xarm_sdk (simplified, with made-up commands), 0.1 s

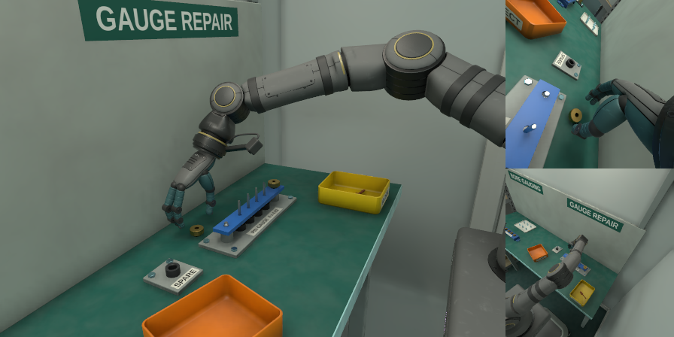R 594 110 841, 0 0 -100, 34 94 0, 50, tips 13 8 104, 20 71 106, 6 70 105. Base. Camera 199 552 1142, 49 -80 -35, -86 -51 -3
arm.set_servo_cartesian([594.2, 109.6, 840.8, -179.9, -0.2, 160.3])
arm.set_gripper_position(530)
arm.move_thumb(12.9, 7.7, 104.2)
arm.move_index(19.7, 70.7, 105.5)
arm.move_middle(5.8, 70.3, 105.1)
base.move(0.0, 0.0, 0.0)

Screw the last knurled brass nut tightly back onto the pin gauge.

arm.set_servo_cartesian([594.7, 109.3, 835.0, -179.9, 0.0, 160.3])
arm.set_gripper_position(534)
arm.move_thumb(12.6, 7.7, 104.2)
arm.move_index(19.8, 71.2, 105.5)
arm.move_middle(5.8, 70.5, 105.1)
base.move(0.0, 0.1, 0.0)
